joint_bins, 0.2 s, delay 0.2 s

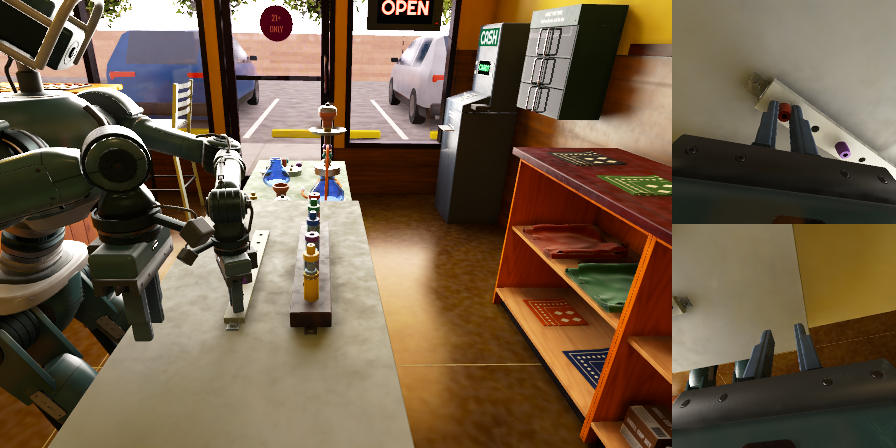R joints 115 83 -102 110 -83 101 -153, 374 -419 185, 0 0 -100, 0 -100 0, 26. L joints 79 -12 -91 67 79 -87 -77, 418 -146 28, 0 0 -100, -40 92 0, 15. Torso joints 375. Base. Camera 591 -853 506, 3 92 -40, 100 -3 2

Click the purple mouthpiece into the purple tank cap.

122 118 128 137 129 119 146 72 134 139 137 139 132 119 153 0 128 128 128 128
